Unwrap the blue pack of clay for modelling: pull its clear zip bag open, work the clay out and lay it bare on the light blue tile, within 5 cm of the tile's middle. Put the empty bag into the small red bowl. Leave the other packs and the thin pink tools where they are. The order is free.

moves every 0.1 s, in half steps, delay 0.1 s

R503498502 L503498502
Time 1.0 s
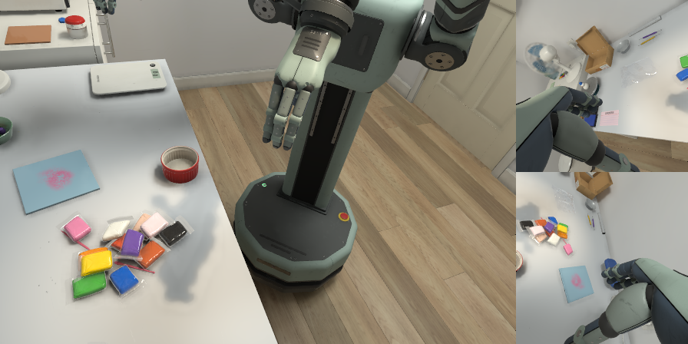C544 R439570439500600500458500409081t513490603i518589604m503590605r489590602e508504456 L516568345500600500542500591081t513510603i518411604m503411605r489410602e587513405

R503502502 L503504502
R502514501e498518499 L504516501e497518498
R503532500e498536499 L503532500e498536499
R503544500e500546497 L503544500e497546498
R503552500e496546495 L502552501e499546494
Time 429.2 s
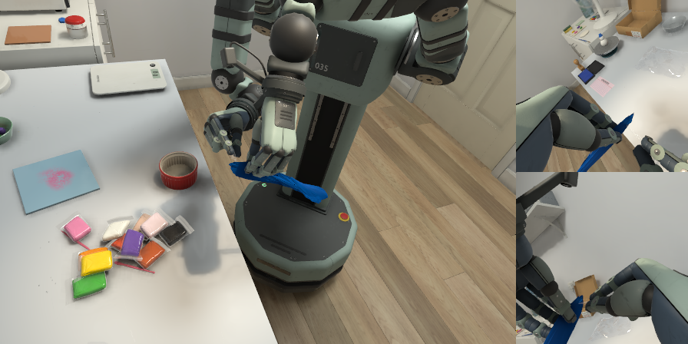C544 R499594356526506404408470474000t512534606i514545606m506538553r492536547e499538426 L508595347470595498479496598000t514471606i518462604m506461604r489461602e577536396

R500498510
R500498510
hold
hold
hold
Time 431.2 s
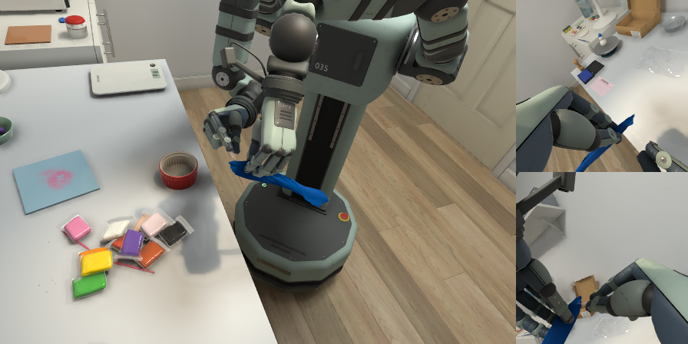C544 R498594358526505404408470474000t512534606i514545606m506538553r492536547e503537426 L507595347470595498480495598000t513472606i518462604m506461604r489460603e577536396

R499500509
hold
R500498507
R500498507
hold
hold
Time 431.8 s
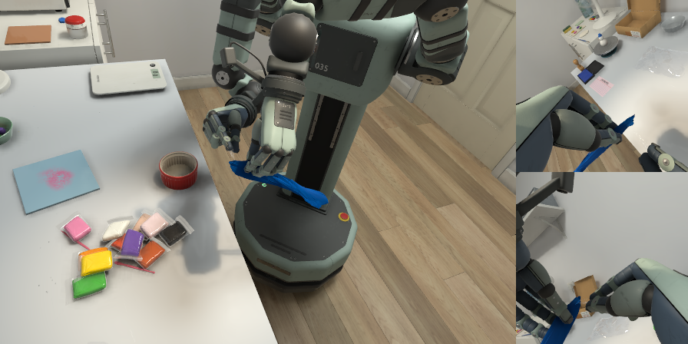C544 R498594359526505404408470474000t512534606i514545606m506538553r492536547e504537426 L508595347470596498480495598000t513472606i518462604m506461604r489460603e577536396

R500498507
R500498507
R499498509
hold
R500498510
hold
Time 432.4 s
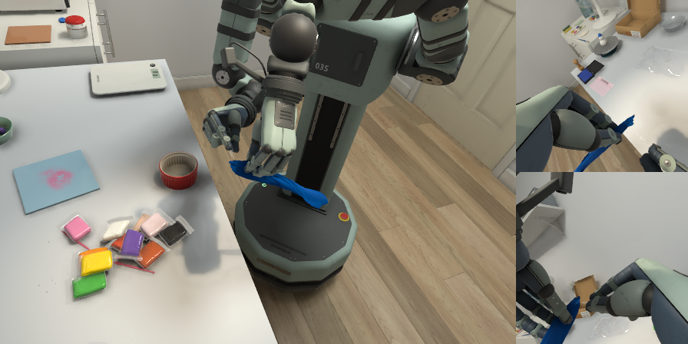C544 R498594359526505404408470474000t512534606i514545606m506538553r492536547e505536426 L508595347470596498479495598000t513472606i518463604m506461604r489460603e577536396

hold
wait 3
R500500507
R499500512e514502495
R496498522
R495498528
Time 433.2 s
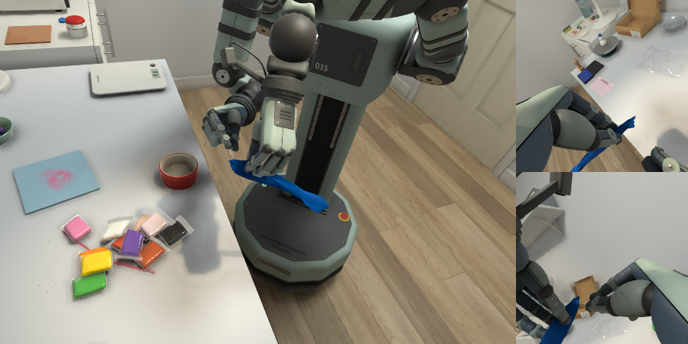C544 R498594360526505404408470474000t512534606i514545606m506538553r492536547e508536426 L507595347470596498480495598000t513473606i518463604m506461604r489459603e577536396

R496498522 Li498513493
hold
hold
hold
hold
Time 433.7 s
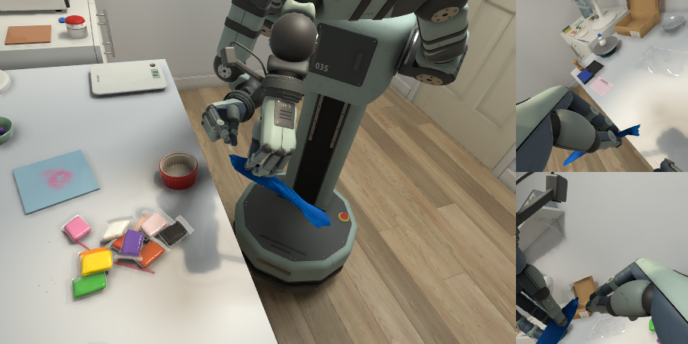C544 R497593363526505404408470474000t512534606i514545606m506538553r492536547e512535426 L507595347470596498480495598000t511474607i517466602m506461604r489457604e577536396

Re480494508
Re464488516
Re459488520
Re462492519
Re460494521
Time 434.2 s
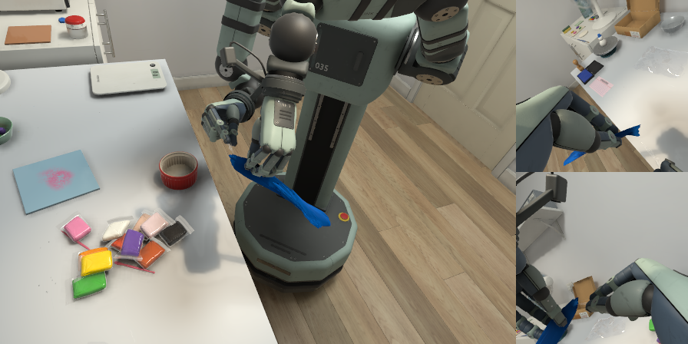C544 R497593363526505404408470474000t512534606i514545606m506538553r492536547e504533429 L507595347470596498480495598000t511474607i517466602m506461604r489457604e577536396

R497496510e472492519
R482494529e516482512
R471492543
R479492536
Rt508529486i505478486
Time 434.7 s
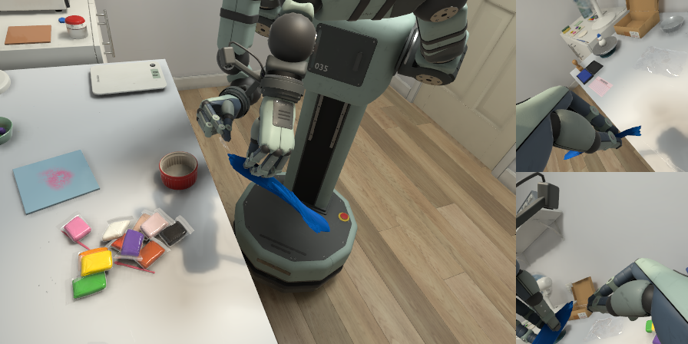C544 R493592368526505403408470474000t507543603i516532601m505539553r492536547e509529432 L508595346470595498479496598000t511473606i517464603m505462604r489460603e577536396

R499498502t508522488i503485490m500499500
Rt508521489i503486491
Rt507510495i501495497m500498501
Rt506491503i498511505m500497504r500499503
Rm500497506r500499505
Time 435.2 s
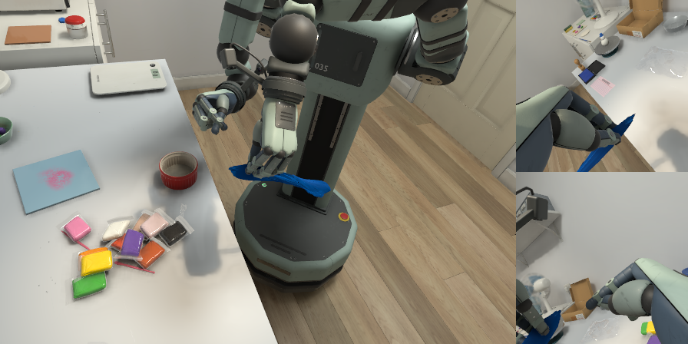C544 R493592368526506403408470474000t507545602i516532601m505539553r492536547e508529432 L508595346470595498479496598000t512472606i517462604m505462604r490462602e577536396

Rm500498507r500499506
Rm500499506
Rt505496502m500500504r500499503
Ri500506502m500500503
hold
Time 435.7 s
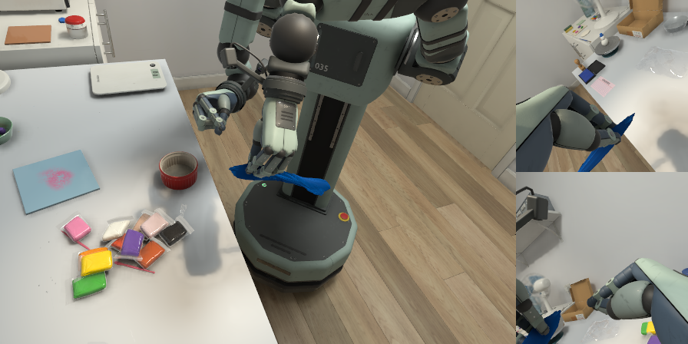C544 R493592368526505403408470474000t506540603i516536603m505536561r492534555e508529432 L508595346470595498479496598000t512471606i517462604m505462604r490462602e577536396

Rr500500501
Rm500500501
Ri500506502
Rt504497501
hold
Ri500506502
hold
hold
Rt503496502
Ri500506502
hold
Rt503497501i501506502
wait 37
Rt502497501
hold
hold
hold
hold
hold
hold
hold
hold
hold
hold
hold
hold
hold
hold
hold
hold
hold
Rt503499501i500503501
hold
hold
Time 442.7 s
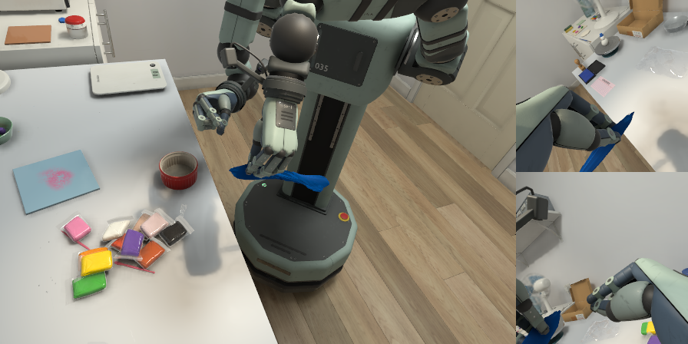C544 R493592368526506403408470474000t508538604i517540605m505536562r492534555e508529432 L508595346470595498479496598000t512471606i517461604m505461604r490462602e577536396

hold
Ri500501500
hold
Ri500502501
Ri500504501
hold
hold
Rt502499500
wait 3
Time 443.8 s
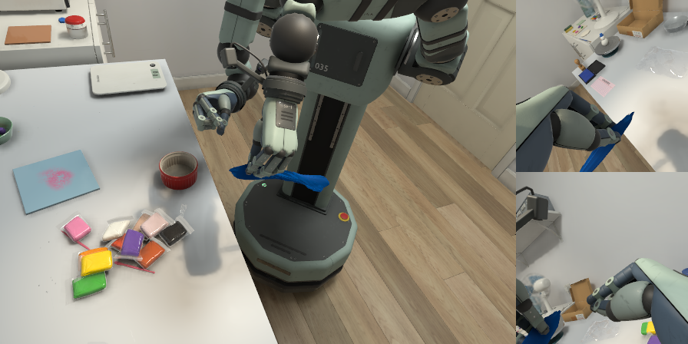C544 R493592368526506403408470474000t508537604i517539604m505536562r492534555e508529432 L508595346470595498479496598000t512471606i517461604m505461604r490462602e577536396

Rt502499501
hold
hold
hold
hold
hold
hold
hold
hold
hold
hold
hold
hold
hold
Ri501504501
hold
hold
hold
Ri500504501
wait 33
Ri500503501
hold
hold
hold
hold
hold
hold
hold
Rt503499500
hold
hold
Rt502501500i500501500
Ri500499500
Rt502500500i500501500m500500499r500500499
Rt502499501i499503501
